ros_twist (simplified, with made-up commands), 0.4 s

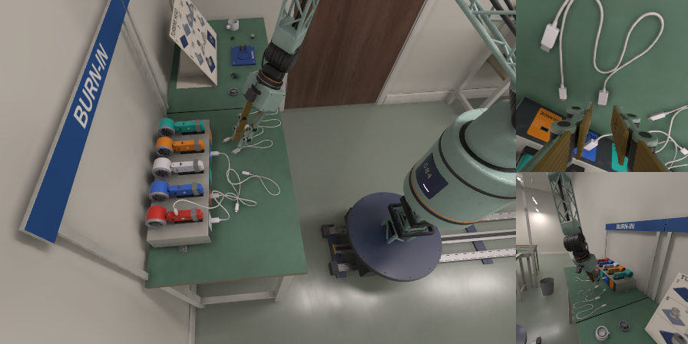R 783 -229 70, 46 27 -85, -50 86 0, 30. Base. Camera 762 433 892, -4 -52 -85, -100 8 -1

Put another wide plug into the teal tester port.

twist: {linear: {x: -0.001, y: 0.000, z: -0.005}, angular: {x: 0.00, y: 0.01, z: 0.03}}
gripper: {position: 0.030}
cmd_vel: {linear: {x: 0.000, y: 0.000}, angular: {z: 0.000}}
